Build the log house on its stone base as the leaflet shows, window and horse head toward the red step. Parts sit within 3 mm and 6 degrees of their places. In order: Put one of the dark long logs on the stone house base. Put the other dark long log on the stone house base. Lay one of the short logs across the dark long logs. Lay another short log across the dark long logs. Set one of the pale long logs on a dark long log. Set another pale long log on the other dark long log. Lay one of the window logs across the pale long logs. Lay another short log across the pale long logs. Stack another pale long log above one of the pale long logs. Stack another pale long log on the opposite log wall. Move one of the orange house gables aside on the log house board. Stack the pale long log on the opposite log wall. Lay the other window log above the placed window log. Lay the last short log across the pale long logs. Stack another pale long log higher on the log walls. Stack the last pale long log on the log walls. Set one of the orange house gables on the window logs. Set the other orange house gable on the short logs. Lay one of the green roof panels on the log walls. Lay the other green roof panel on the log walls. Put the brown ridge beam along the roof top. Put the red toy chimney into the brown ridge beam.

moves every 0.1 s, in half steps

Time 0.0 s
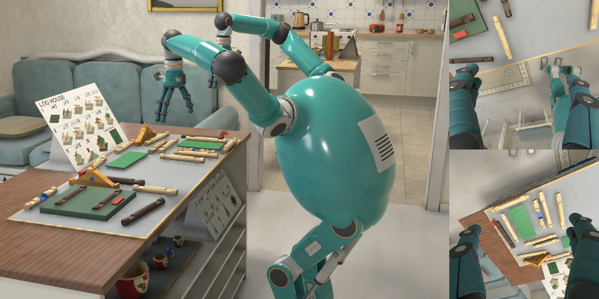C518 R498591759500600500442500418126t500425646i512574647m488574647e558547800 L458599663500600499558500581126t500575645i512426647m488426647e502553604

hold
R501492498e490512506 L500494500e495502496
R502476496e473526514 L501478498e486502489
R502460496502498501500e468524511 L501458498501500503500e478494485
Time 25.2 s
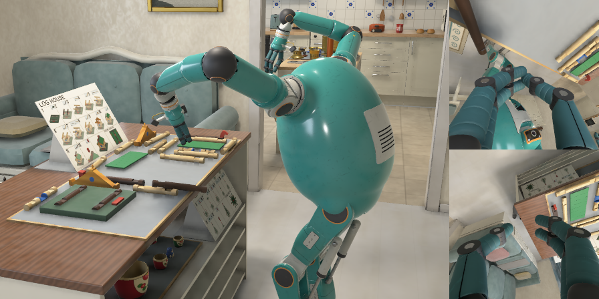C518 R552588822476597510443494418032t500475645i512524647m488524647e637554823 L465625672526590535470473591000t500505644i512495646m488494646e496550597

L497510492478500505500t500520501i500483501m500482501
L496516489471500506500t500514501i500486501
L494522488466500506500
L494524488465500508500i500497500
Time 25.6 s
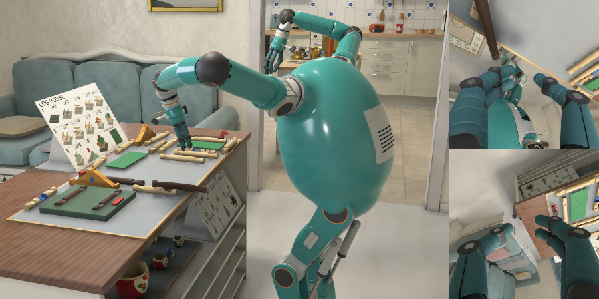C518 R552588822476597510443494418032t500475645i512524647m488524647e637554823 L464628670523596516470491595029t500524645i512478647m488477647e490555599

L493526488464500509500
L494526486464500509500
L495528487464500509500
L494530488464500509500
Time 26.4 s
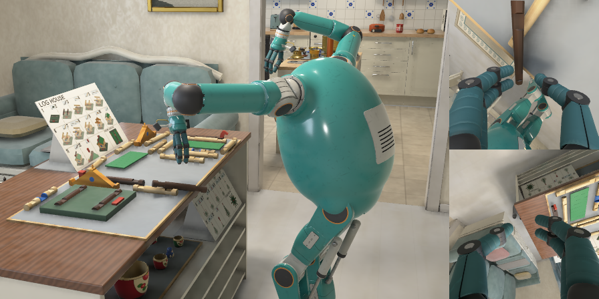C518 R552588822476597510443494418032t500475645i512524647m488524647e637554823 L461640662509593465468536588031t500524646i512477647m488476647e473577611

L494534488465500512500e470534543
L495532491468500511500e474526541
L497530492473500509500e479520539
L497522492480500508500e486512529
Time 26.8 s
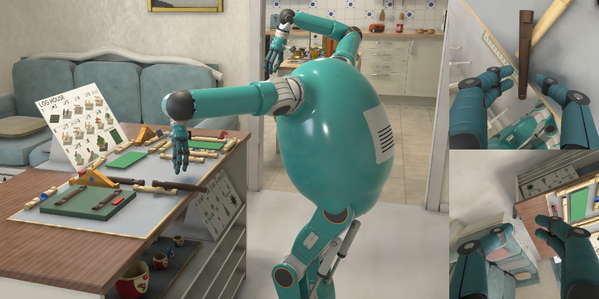C518 R552588822476597510443494418032t500475645i512524647m488524647e637554823 L460647660502583444464553577031t500524646i512477647m488476647e467583620

L499518493486502506500e490506520
L500514496492502503500
L498504499497500501500
hold
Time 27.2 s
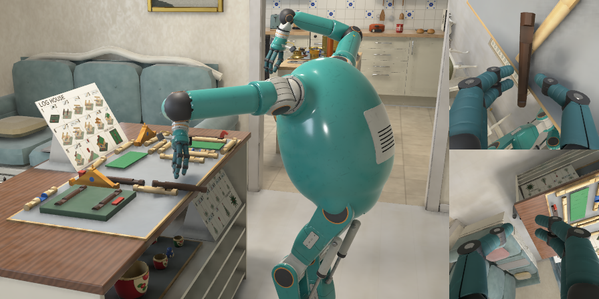C518 R552588822476597510443494418032t500475645i512524647m488524647e637554823 L459650659499579438463557573031t500524646i512477647m488476647e466585623

hold
L498508495500502500500
L495516487e503492493
L495522478500502500500e505486489
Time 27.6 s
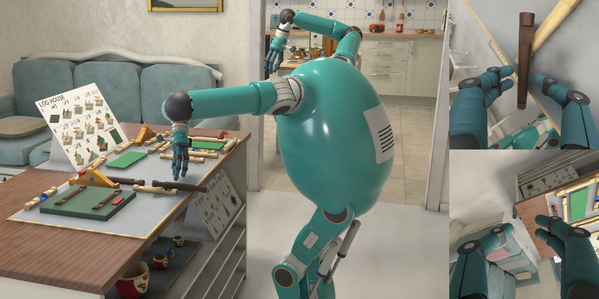C518 R552588822476597510443494418032t500475645i512524647m488524647e637554823 L459651657499579438464557574031t500524646i512477647m488476647e466584622

L494526475e506490487
L497528479500502500500
L499522484
L499514488
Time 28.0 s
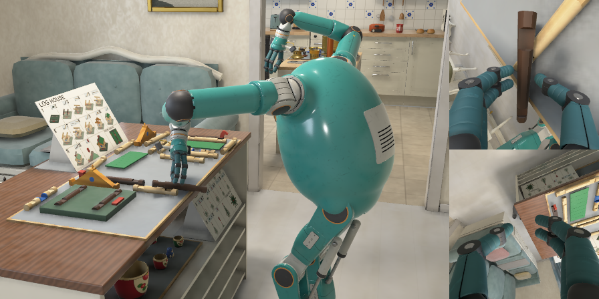C518 R552588822476597510443494418032t500475645i512524647m488524647e637554823 L458657653498579438465557574031t500524646i512477647m488476647e467583620

L500508491
hold
L500502500
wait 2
Lt500495500i500504500m500504500
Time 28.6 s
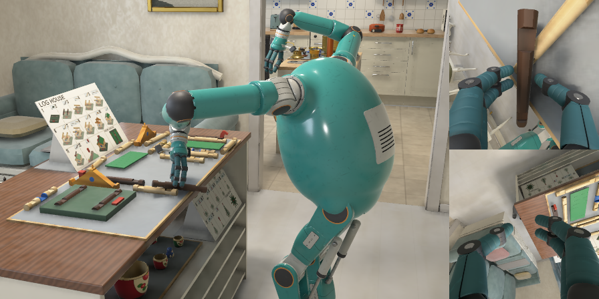C518 R552588822476597510443494418032t500475645i512524647m488524647e637554823 L458658652498579438465557574031t500524646i512477647m488476647e467584619

Li500505500m500505500
Lt500495500i500505500m500505500
Lt500495500i500505500m500505500
Lt500495500i500505500m500505500
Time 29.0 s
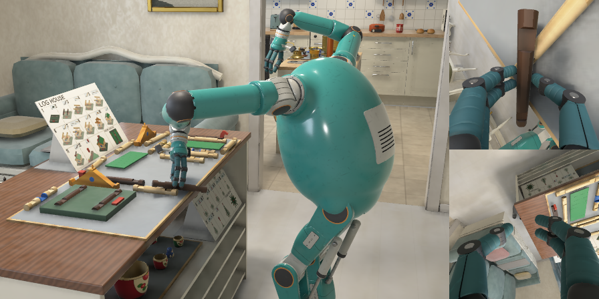C518 R552588822476597510443494418032t500475645i512524647m488524647e637554823 L458658652498579438465557574020t500519646i512482647m488482647e467584619

Lt500499500i500502500m500505500
Lt500497499i500503499m500502499
Lt500492497i500506498m500505498
Lt500488495i500508497m500508497
Li500508497m500508497
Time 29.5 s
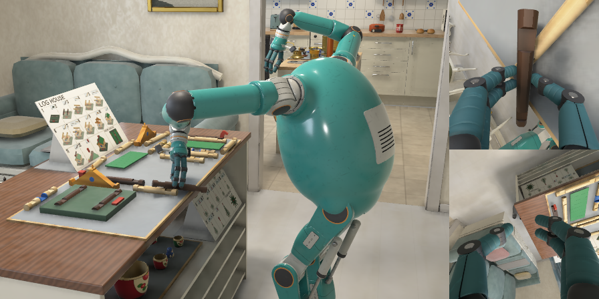C518 R552588822476597510443494418032t500475645i512524647m488524647e637554823 L458658652498579438465557574018t500517645i512483647m488483647e467584619

Lt500488496i500509497m500509497
Lt500489496i500510497
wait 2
L497492501
L493484501
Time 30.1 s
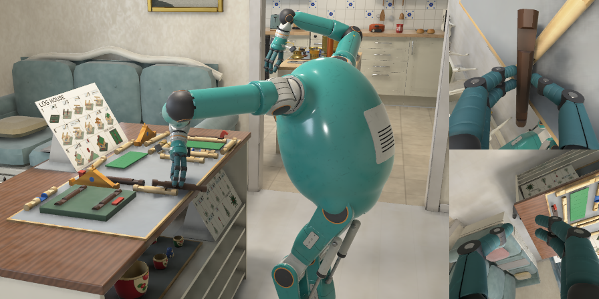C518 R552588822476597510443494418032t500475645i512524647m488524647e637554823 L458657652498579438465557574017t500517645i512483647m488483647e468583619

L488472503503502499500
L483464503508504497500
L479460501514508494500
L476462499522512491500
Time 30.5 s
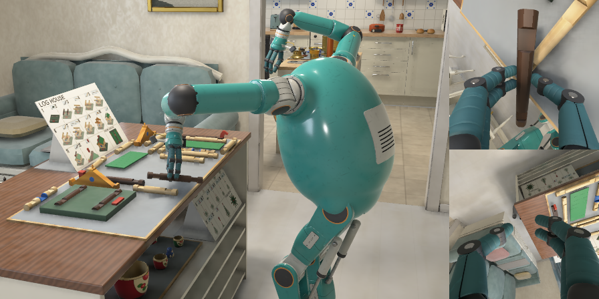C518 R552588822476597510443494418032t500475645i512524647m488524647e637554823 L454649652498583445470552580017t500517645i512483647m488483647e469578616

L473466496528516489500
L471468495530518488500
L470470497529518490500
L470470497529518492500
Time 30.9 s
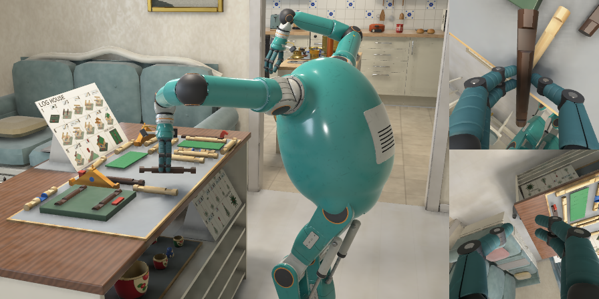C518 R552588822476596510443494418032t500475645i512524647m488524647e637554823 L448643652499594465485535592017t500517645i512483647m488483647e476569608

L472472498529518492500
L472472498530518492500
L470472497531518495500
L470474497530520497500
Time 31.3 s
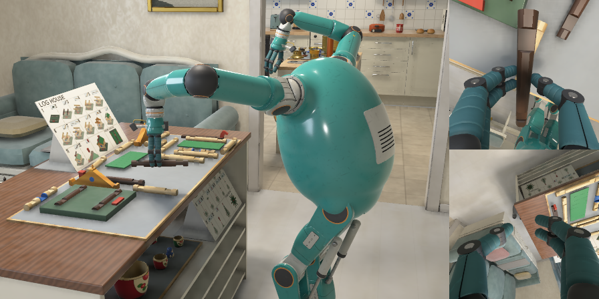C518 R552588822476597510443494418032t500475645i512524647m488524647e637554823 L441637652501599486499514599017t500517645i512483647m488483647e483562602

L475480497525518499500
L478484496522514500500
L481490498518512500500
L487496498513508500500
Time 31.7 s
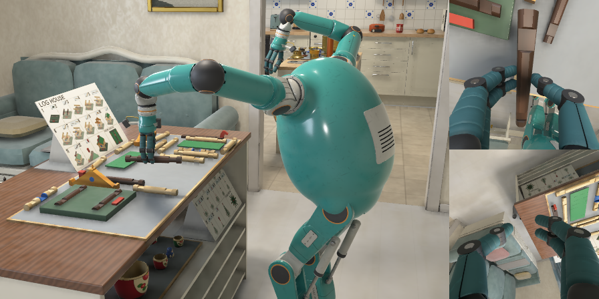C518 R552588822476597510443494418032t500475645i512524647m488524647e637554823 L437634652501600502510498600017t500517645i512483647m488483647e488559599

hold
L498500499
hold
hold
L500500500500502500500 B501501499
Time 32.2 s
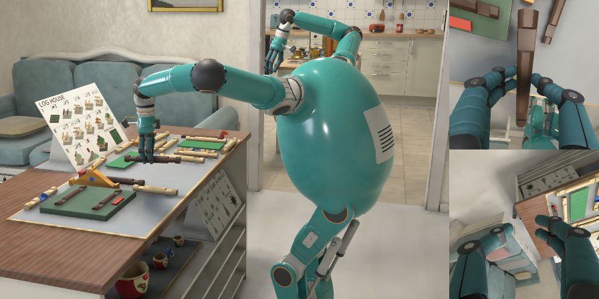C518 R552588822476597510443494418032t500475645i512524647m488524647e637554823 L436634652501600503510496599017t500517645i512483647m488483647e488558599

B507505495
B517512487
B528520480
B535525475
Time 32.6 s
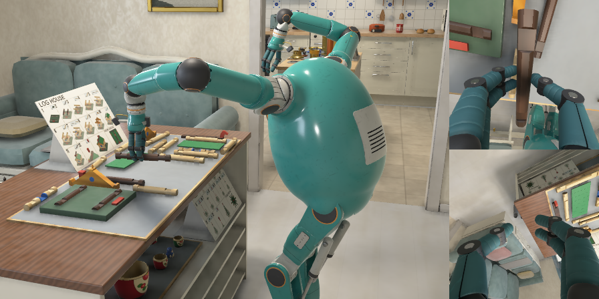C518 R548588824476596511439494421032t500475645i512524647m488524647e633554821 L425634659500600503515496599017t500517645i512483647m488483647e477558603

B536526474
B530522478
B520514486
hold
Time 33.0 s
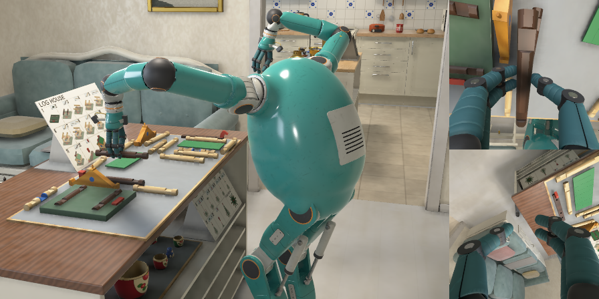C518 R539588826477597513435495424032t500475645i512524647m488524647e625554818 L407635668502600503521496598017t500517645i512483647m488483647e455558610

hold
hold
hold
hold
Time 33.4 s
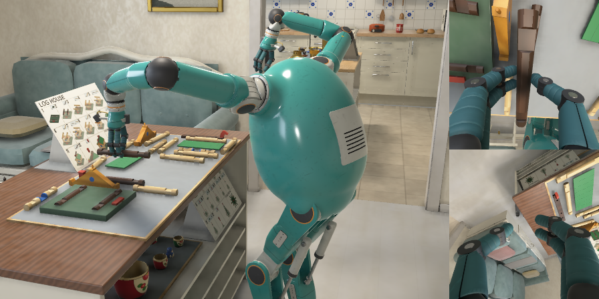C518 R541588826477596513435494424032t500475645i512524647m488524647e626554818 L409634668501600503521496598017t500517645i512483647m488483647e455558610

hold
hold
hold
hold
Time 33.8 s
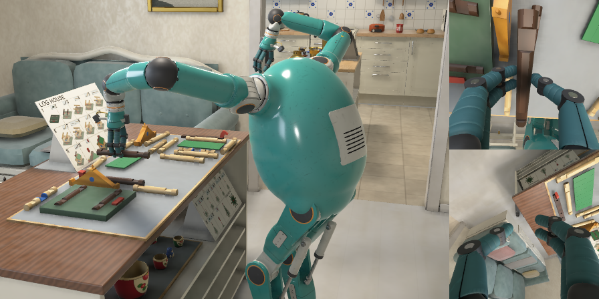C518 R541588826477596513435494424032t500475645i512524647m488524647e625554818 L409634668501600503521496598017t500517645i512483647m488483647e455558610

hold
R500490500 L494490486
R504482502 L486482469
R513486511504500497500 L476490448500502500500
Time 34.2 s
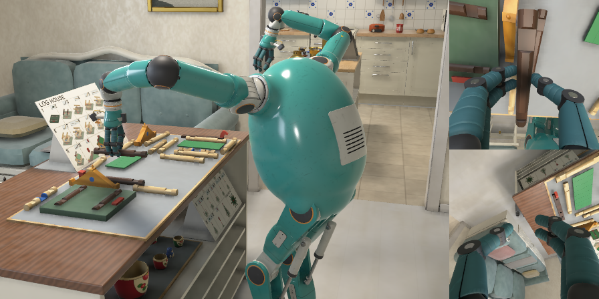C518 R541586826477597513435495424032t500475645i512524647m488524647e625553818 L407632663501600504521496598017t500517645i512483647m488483647e457557609

R525498521510502494500 L468504429500504500500
R536516531513502491500 L462516417500504500500
R544532537516502490500 L459524411
R543538536516502490500 L458530407500504500500
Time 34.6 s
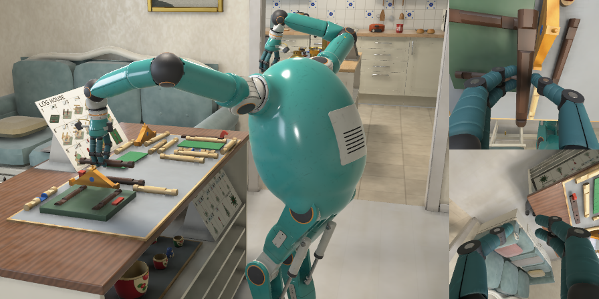C518 R550590833484596523434507425032t500475645i512524647m488524647e629555816 L399636645502600504523496597017t500517645i512483647m488483647e459555607

R534534530512502493500 L458532408
R524530520507502495500 L458536408499504502500
R514524511504502495500 L460538412
R506512505 L464536423
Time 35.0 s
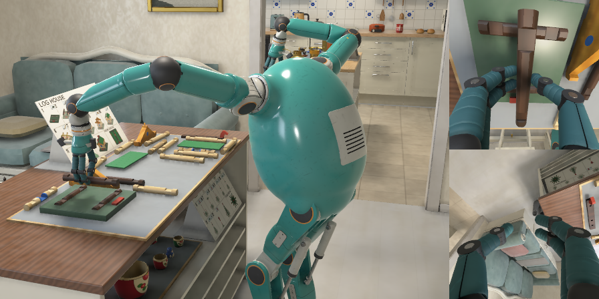C518 R554596837488595528433513427032t500475645i512524647m488524647e634556814 L390644625502600504526496597017t500517645i512483647m488483647e458557608

L471532435498502499500
L480526455
L486520469499502502500
L494510486
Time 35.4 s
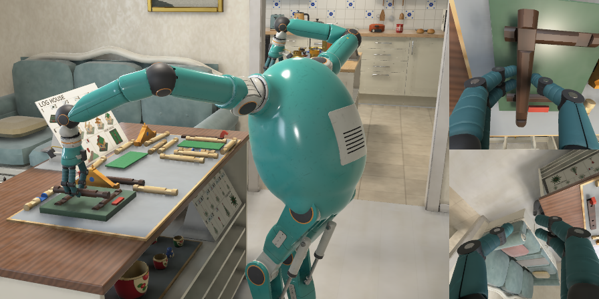C518 R554596837488595528433513427032t500475645i512524647m488524647e634556814 L386649616502600504527496596017t500517645i512483647m488483647e454562610

L498502495
hold
hold
L497512501497500501500
L495522502496502500500
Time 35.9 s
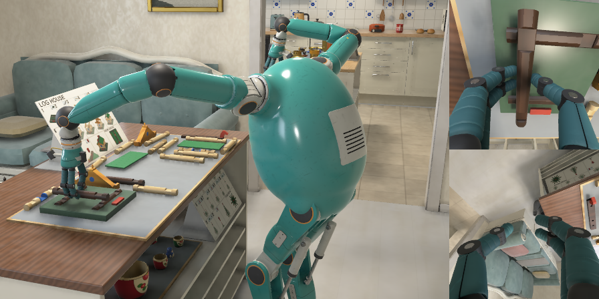C518 R554596837488595528433513427032t500475645i512524647m488524647e634556814 L386650616501600502528498596017t500517645i512483647m488483647e454562610

L495526502496502498500
L497520501
L500518500497500501500
L500512500
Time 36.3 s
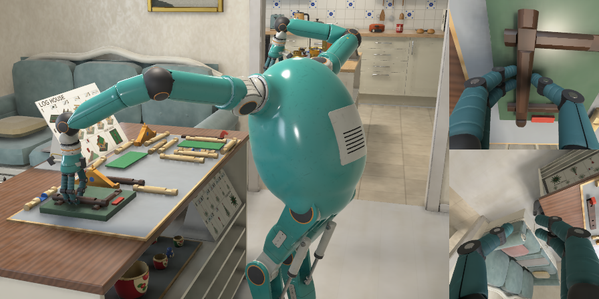C518 R554596837488595528433513427032t500475645i512524647m488524647e634556814 L385655616501600500528499596017t500517645i512483647m488483647e452565611

L500510500500500500500
L500506500
hold
hold
L500500500t500490497i500510496m500510497
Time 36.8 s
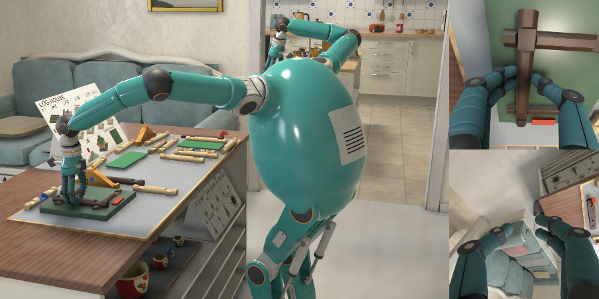C518 R554596837488595528433513427032t500475645i512524647m488524647e634556814 L385656616502600501528499596017t500517645i512483647m488483647e452566611

Lt500494498i500506498m500506498
Lt500499500i500501500m500501500
Lt500501500i500498500m500498500
Lt500502500i500497500m500497500
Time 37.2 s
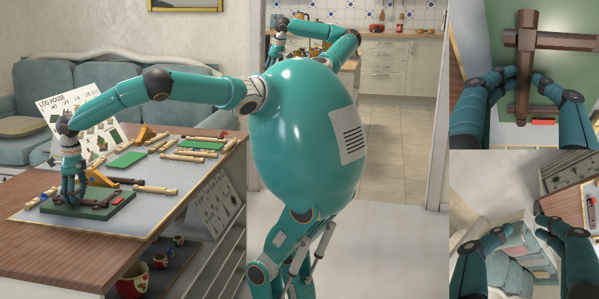C518 R554596837488595528433513427032t500475645i512524647m488524647e634556814 L385656616502600501528499596020t500519646i512482647m488481647e452566611

Lt500503500i500496500m500496500
Lt500505500i500495500m500495500
hold
hold
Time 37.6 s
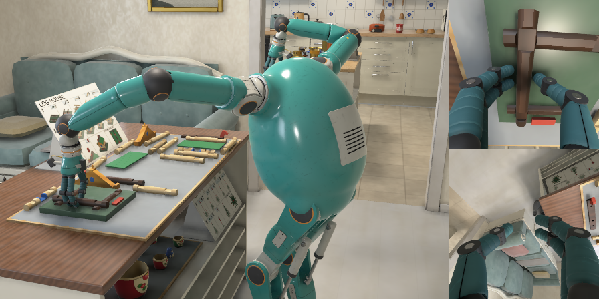C518 R554596837488595528433513427032t500475645i512524647m488524647e634556814 L385656616502600501528499596030t500524646i512477647m488477647e452566611

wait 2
L500498500
L500490500
L501476503
L502460505
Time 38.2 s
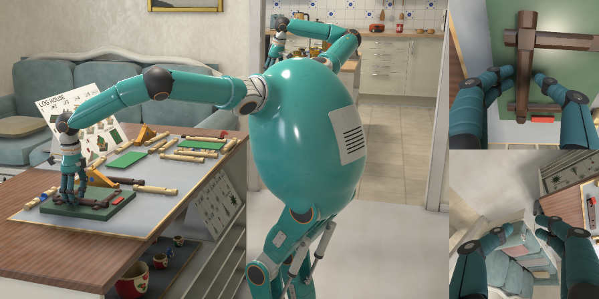C518 R554596837488595528433513427032t500475645i512524647m488524647e634556814 L385653617502600501528499596031t500524646i512476647m488476647e452565611

L507454519
L519462549
L528472576
L533478589
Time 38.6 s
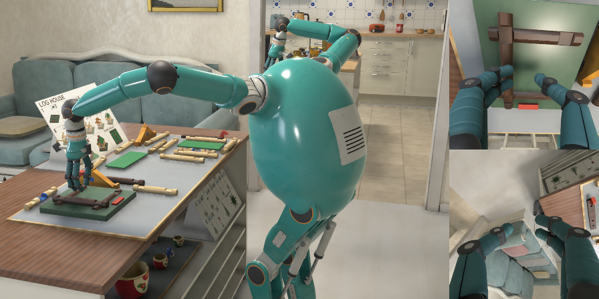C518 R554596837488595528433513427032t500475645i512524647m488524647e634556814 L388645626501600500528499596031t500524646i512476647m488476647e455560609

L535482593500502500500
L535488593
L535492593500500500500
L535496593
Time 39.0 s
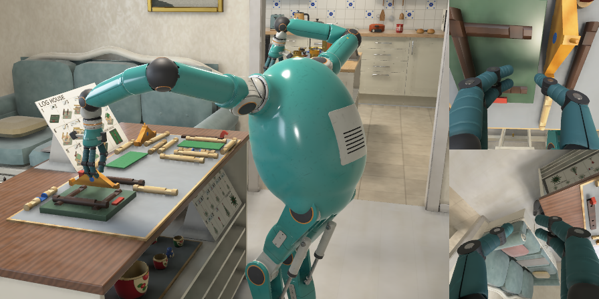C518 R554596837488595528433513427032t500475645i512524647m488524647e634556814 L396642646501600500529500596031t500524646i512476647m488476647e455559610

L535502593
L535510593
L532520586
L526530570
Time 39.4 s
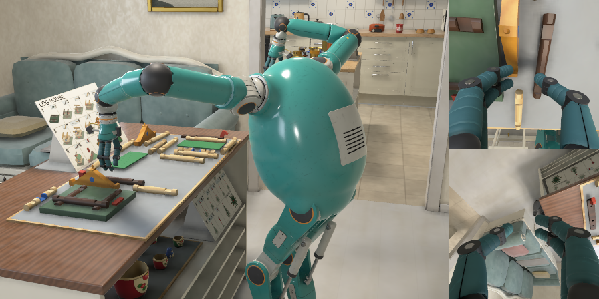C518 R554596837488595528433513427032t500475645i512524647m488524647e634556814 L403644666501600500529500596031t500524646i512476647m488476647e451563613

L519536549e479518521
L511534528e487510514
L505526513501502503500
hold
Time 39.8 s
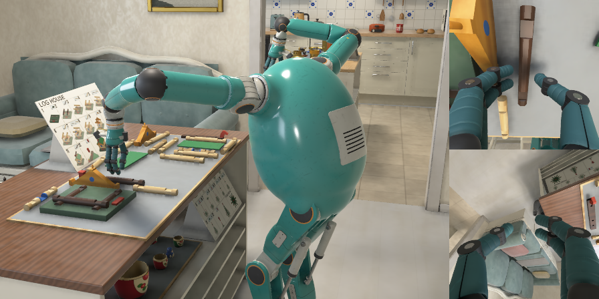C518 R554596837488595528433513427032t500475645i512524647m488524647e634556814 L406651673500600500529500596031t500524646i512476647m488476647e447567617

L500504500500500500500
hold
hold
L498514499
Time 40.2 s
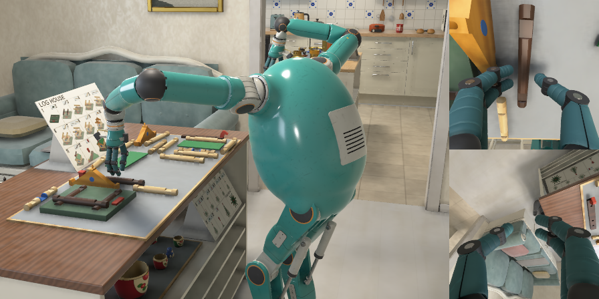C518 R554596837488595528433513427032t500475645i512524647m488524647e634556814 L406652673500600500529500596031t500524646i512476647m488476647e447567617

L496528498
L496536500
L497534501
L500526500
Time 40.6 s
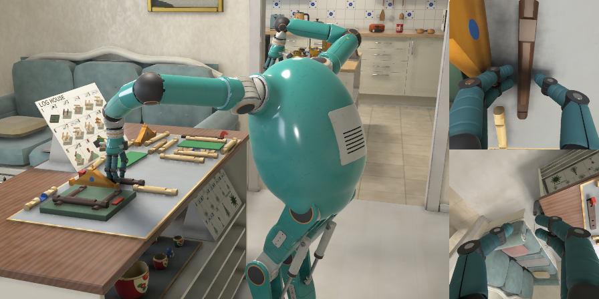C518 R554596837488595528433513427032t500475645i512524647m488524647e634556814 L405659673500600500529500596031t500524646i512476647m488476647e445570618

L500516500
hold
hold
hold
Lt500494500i500506500m500506500
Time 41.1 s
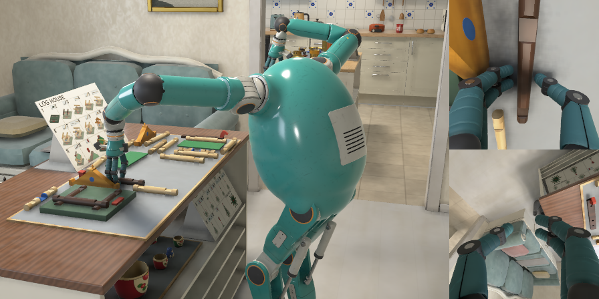C518 R554596837488595528433513427032t500475645i512524647m488524647e634556814 L405661673500600500529500596031t500524646i512476647m488476647e445571618

hold
Lt500494500i500506500m500506500
Lt500494499i500506499m500506499
Lt500498499i500506499m500506499
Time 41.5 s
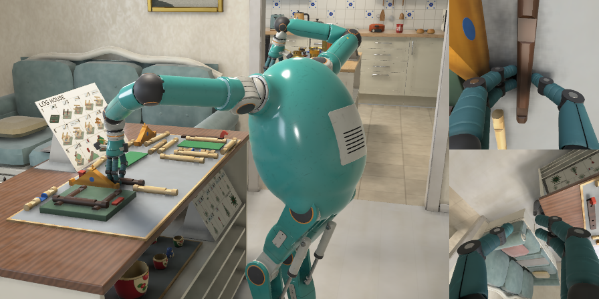C518 R554596837488595528433513427032t500475645i512524647m488524647e634556814 L405661673500600500529500596019t500518646i512482647m488482647e445571618

Lt500497499i500503499m500502499
Lt500492497i500505498m500505498
Lt500487495i500507497m500507497
Lt500487495i500508497m500508497
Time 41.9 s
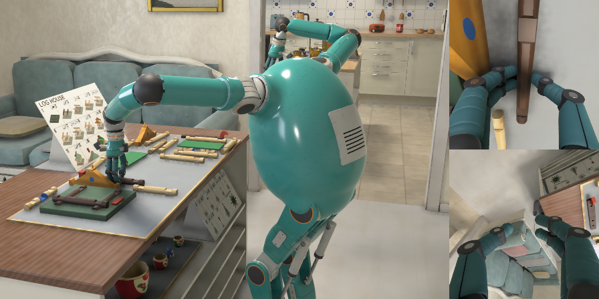C518 R554596837488595528433513427032t500475645i512524647m488524647e634556814 L405661673500600500529500596017t500518646i512483647m488483646e445571618

hold
hold
L500482500
L501460498
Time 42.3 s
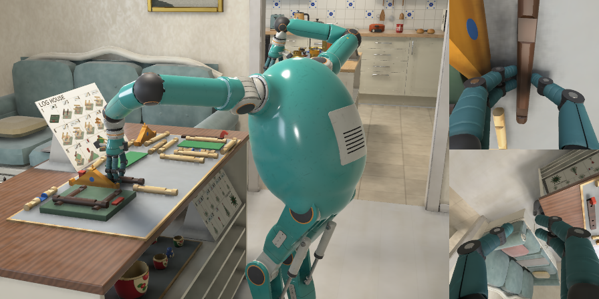C518 R554596837488595528433513427032t500475645i512524647m488524647e634556814 L405658673500600500529500596017t500517645i512483647m488483646e445570618

L500440496
L497428492
L493416479
L488416461498500499500
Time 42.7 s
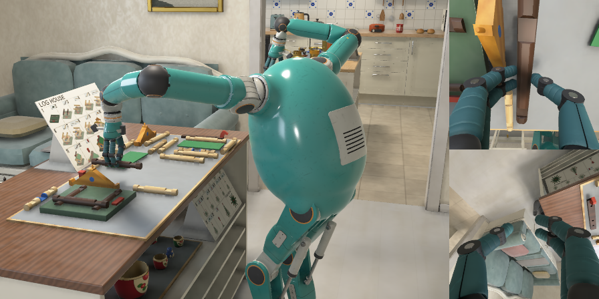C518 R554596837488595528433513427032t500475645i512524647m488524647e634556814 L404642670500600500529500596017t500517645i512483647m488483646e449564615

L480428444
L476442431
L473464418497500501500
L471488413
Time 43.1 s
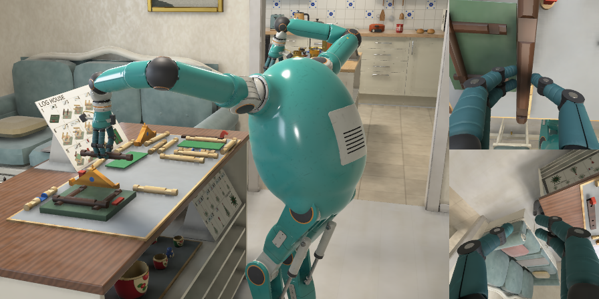C518 R554596837488595528433513427032t500475645i512524647m488524647e634556814 L399631654500600499529501596017t500517645i512483647m488483646e456558610

L472522415497500501500
L475548428
L483562452
L492562471
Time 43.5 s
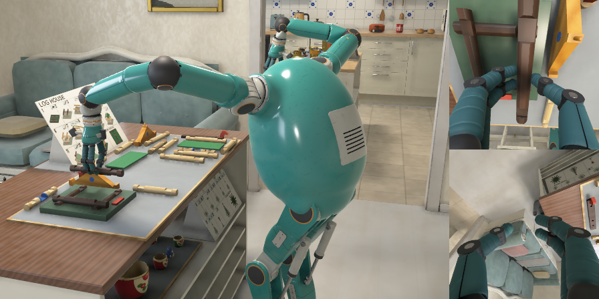C518 R554596837488595528433513427032t500475645i512524647m488524647e634556814 L395642641500600498529502596017t500517645i512483647m488483646e457557609

L497552488
L497536496
L500518500
L500506500
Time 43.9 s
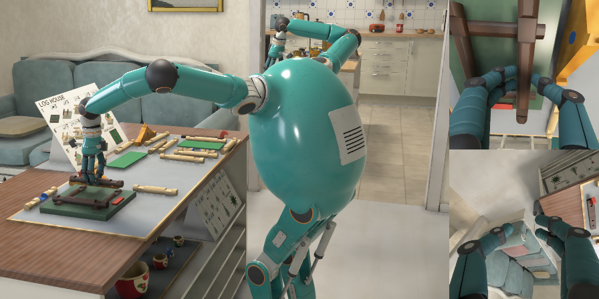C518 R554596837488595528433513427032t500475645i512524647m488524647e634556814 L394648639500600498529502596017t500517645i512483647m488483646e455560609

L500500500
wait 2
L500512500497500501500
L501522503495498502500
L501526503
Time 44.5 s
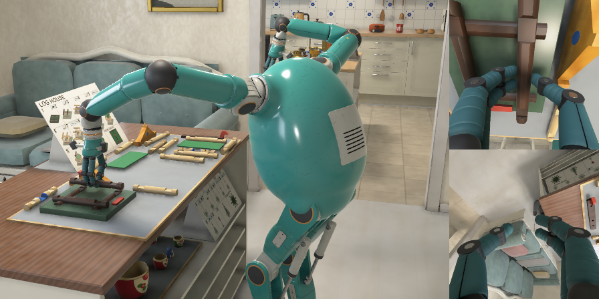C518 R554596837488595528433513427032t500475645i512524647m488524647e634556814 L395651640499600496529504596017t500517645i512483647m488483646e455561610

L500522500
L501518498
L500514500
L500510500
